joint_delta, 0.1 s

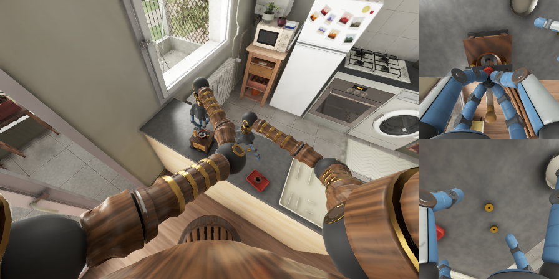R joints 56 49 -96 94 49 -88 89, 636 -245 990, 0 1 -100, 68 -73 -1, 120, tips 0 -75 179, 144 0 160, 0 65 179, -146 0 157. L joints -59 64 82 79 -65 -94 84, 726 18 1135, -4 3 -100, 22 -98 -4, 17, tips 0 17 178, 17 0 178, 0 -20 179, -19 0 179. Torso joints 635. Base. Camera 110 -7 1867, 56 -2 -83, -4 -100 0

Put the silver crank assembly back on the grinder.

R500500500500500500500482t500508500i502500498m500488500r500500500 L500497501498502502502485t498489494i484497491m495535474r530490480 B500500500
